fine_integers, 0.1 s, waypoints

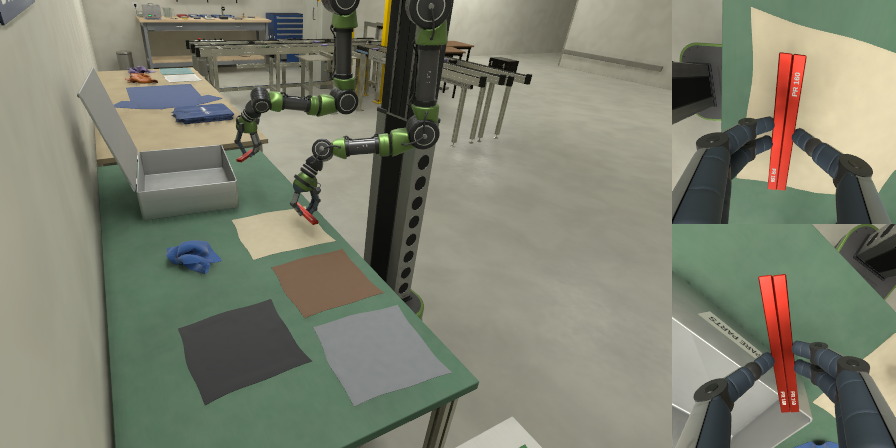R 422 -358 172, 0 1 -100, -58 82 1, 18, tips 0 -19 145, 12 16 146, -12 17 146. L 386 42 73, 0 0 -100, 100 -3 0, 18, tips 0 17 145, 12 -18 146, -12 -18 146. Base. Camera 1081 1188 817, -51 -69 -51, -82 57 4
42161,-35770,17241,-9540,29913,104,1822,0,-1868,14502,1152,1639,14581,-1151,1687,14591,38617,4211,7288,22566,21824,-44,1812,0,1699,14471,1151,-1800,14591,-1152,-1846,14572,0,0,0

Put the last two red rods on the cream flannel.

42206,-35745,17271,-9543,29922,91,311,0,-114,13859,1152,15,13911,-1152,65,13940,38700,4281,7304,22628,21740,-34,432,0,-22,13766,1152,-152,14011,-1151,-292,13973,492,939,-167
